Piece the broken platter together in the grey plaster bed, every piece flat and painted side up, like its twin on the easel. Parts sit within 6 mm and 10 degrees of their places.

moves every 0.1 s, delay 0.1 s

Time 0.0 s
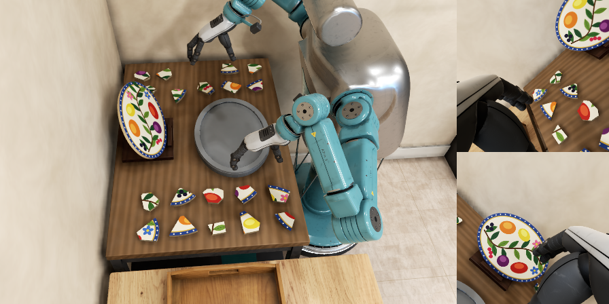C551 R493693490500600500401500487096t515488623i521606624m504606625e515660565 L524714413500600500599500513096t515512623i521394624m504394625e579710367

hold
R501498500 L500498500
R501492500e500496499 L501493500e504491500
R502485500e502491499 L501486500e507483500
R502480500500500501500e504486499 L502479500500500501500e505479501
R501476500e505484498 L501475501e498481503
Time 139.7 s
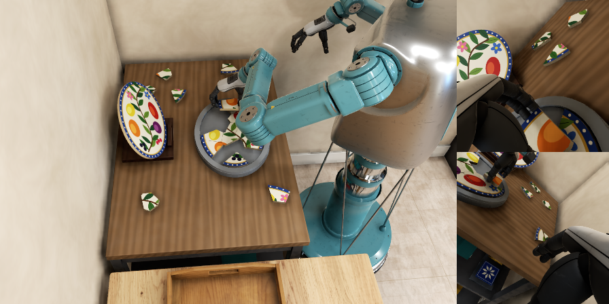C551 R579739562500600500400500505096t515488623i521606624m504606625e665723580 L504760507498600498600502509064t515495625i524416626m506417625e524709437

L496500456499482501500e500500475
L497500456499482501500e501500474
L497500456499481501500e503500474
L496500456499481501500e503500474
L496500456500482501500e504499474
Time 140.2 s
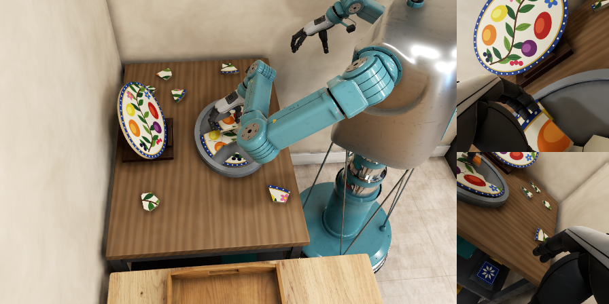C551 R579739562500600500400500505096t515488623i521606624m504606625e666723580 L502760483497600497590504543064t515495625i524416626m506417625e525709423

L496501457500482501500e504497473
L497501458499482501500e503493475
L497507463499483502500e503495480
L498512471500485501500
L498509483500491501500
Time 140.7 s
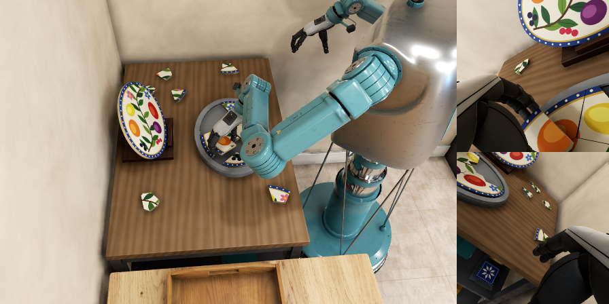C551 R579739562500600500400500505096t515488623i521606624m504606625e666723580 L501762464495600495574506567064t515495625i524416626m506417625e527707412

hold
hold
hold
L501503500
L501507500
L501509501
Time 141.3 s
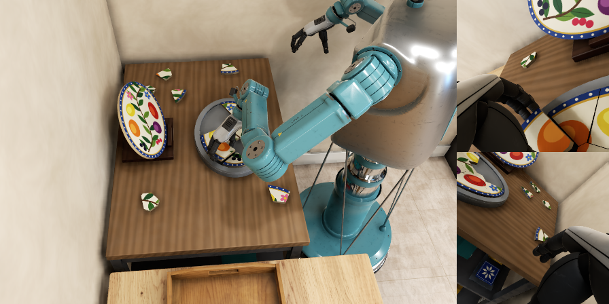C551 R579739562500600500400500505096t515488623i521606624m504606625e665723580 L500764461495600495570507571064t515495625i524416626m506417625e528708410

L501508502
hold
L501501501
hold
L500500500
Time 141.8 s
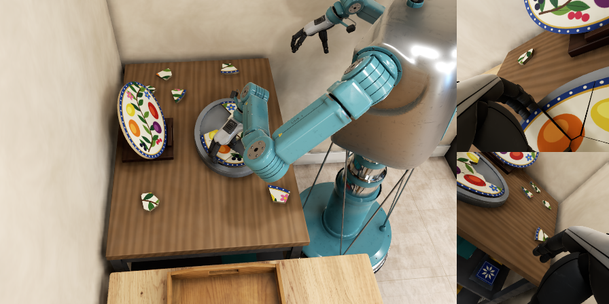C551 R579739562500600500400500505096t515488623i521606624m504606625e665723580 L501767462495600495570507571064t515495625i524416626m506417625e529709411

Lt501492500i500504500m500504500
L500501500t500497500i500501500m500501500
Lt500501500i500499500m500499500
L500501500t500501500i500499500m500499500
L500499500t500502500i500498500m500498500
L499490500500500499500t500502500i500497500m500497500
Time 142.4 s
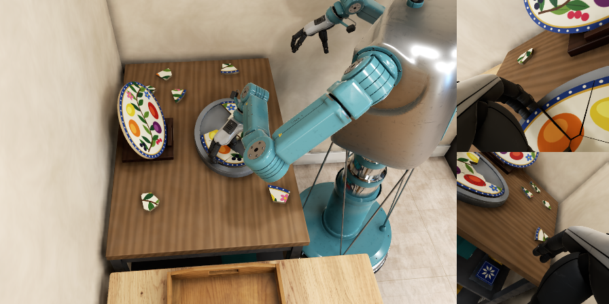C551 R579739562500600500400500505096t515488623i521606624m504606625e665723580 L501767462495600495570507571067t515497624i524414626m506416625e529709411

L496480497t500506500i500493500m500493500e491486496
L483481487t500504500i500493500m500491500e490478488
L470488476501499499500t500501500e494477480
L462495470t500499500e498479477
L460498469m500499500e499481479
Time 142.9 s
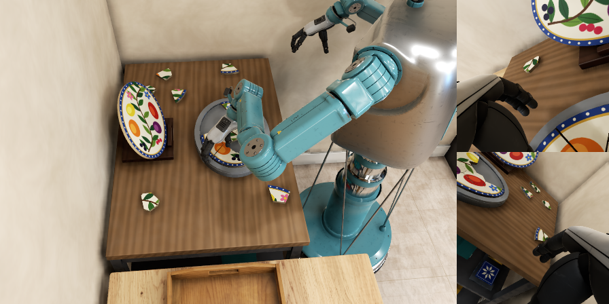C551 R579739562500600500400500505096t515488623i521606624m504606625e666723580 L492760455497600496570505571080t515501624i524406626m506406625e526699404

L460499469501500499500
L460500469
L460500468501499500500
L460500468501499500500
L460500469501500499500
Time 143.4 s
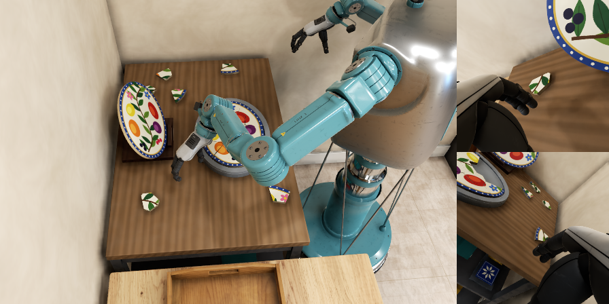C551 R579739562500600500400500505096t515488623i521606624m504606625e665723580 L473760439498600497569503572080t515501624i524406626m506405625e526693397

L460500469501500499500
L460501469
L462504470501499500500
L471513477e495502511
L481519485
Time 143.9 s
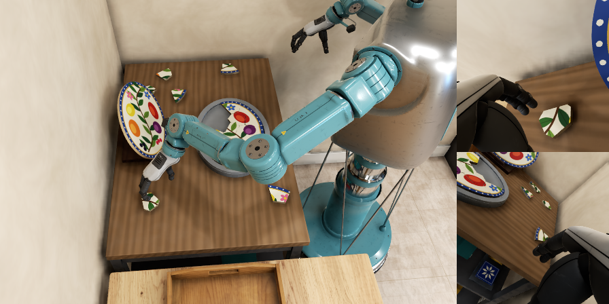C551 R579739562500600500400500505096t515488623i521606624m504606625e665723580 L450761421500600500568500573080t515501624i524406626m506405625e524691399

L490514492
hold
L500501500500500500500
hold
hold
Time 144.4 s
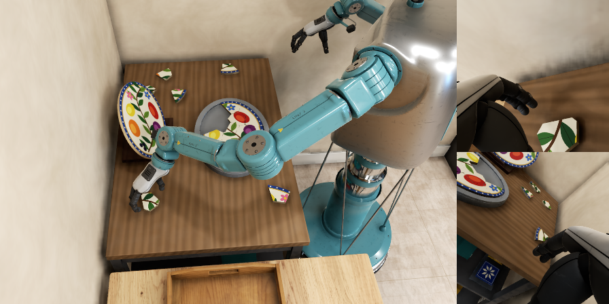C551 R579739562500600500400500505096t515488623i521606624m504606625e666723580 L446766418500600500569500573080t515501624i524406626m506405625e524693402

L500510501t500497500i500502500m500503500
L500519501t500495500i500504500m500505500
L500519500m500505500
L500513500t500495500i500504500m500505500
L500507500t500495500i500504500m500505500
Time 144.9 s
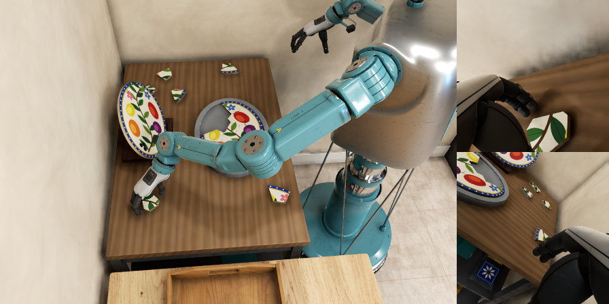C551 R579739562500600500400500505096t515488623i521606624m504606625e665723580 L446773418501600500569500573071t515496624i524410626m506410625e524696404

Li500504500m500505500
Lt500496500i500504500m500505500
Lt500496500i500504500m500505500
Lt500496500i500504500m500505500
Lt500496500i500505500m500505500
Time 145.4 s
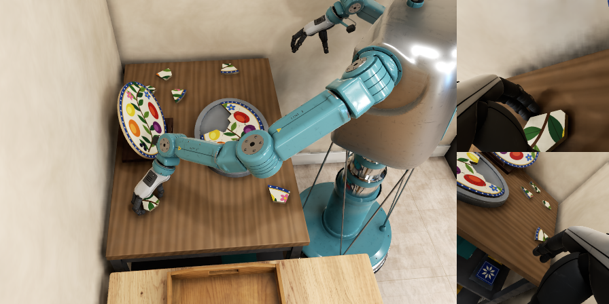C551 R579739562500600500400500505096t515488623i521606624m504606625e665723580 L446774418500600500569500573057t515489624i524417626m506418625e524697405

Lt500496500i500505500m500505500
Lt500496500i500505500m500505500
Lt500496500i500505500m500505500
Lt500501500i500505500m500501500
Li500506500
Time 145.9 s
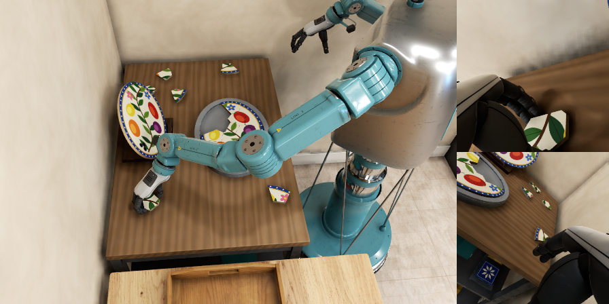C551 R579739562500600500400500505096t515488623i521606624m504606625e665723580 L446774418500600500569500573048t515486625i524424626m506423626e524697405

Li500506500
Li500506500
Li500506500
Lt500496500i499502500m500502500
Lt501491499i499503499m500504499
L500499500t501487499i499504499m500505499
L500489500500501500500i499505499
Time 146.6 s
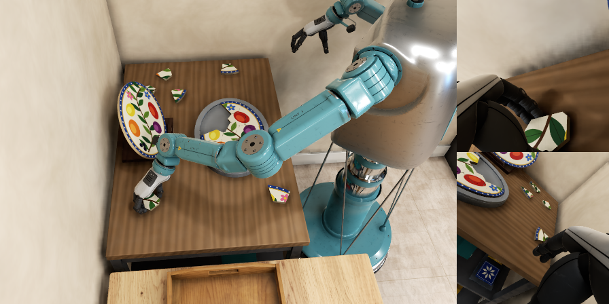C551 R579739562500600500400500505096t515488623i521606624m504606625e666723580 L446774418500600500569500573045t515486624i524429626m506424625e524697405

L502478502500503500500t501488499i499507499m500506499
L509470513500507500500
L518470526501512500500
L525479535500515500500
L529490540500516500500
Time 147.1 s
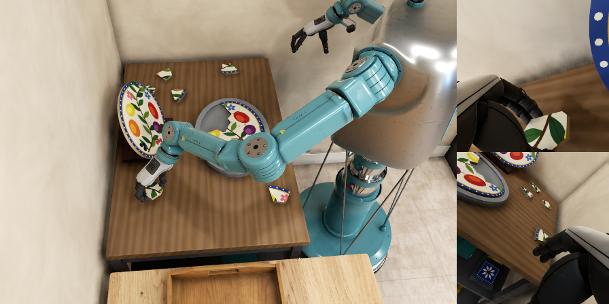C551 R579739562500600500400500505096t515488623i521606624m504606625e665723580 L451761426500600500578500563044t515486624i524429626m506425625e526690396

L530497543500515500500
L530500543500515499500e499501502
L530500544500515499500
L530500543501515499500
L531500543501515500500
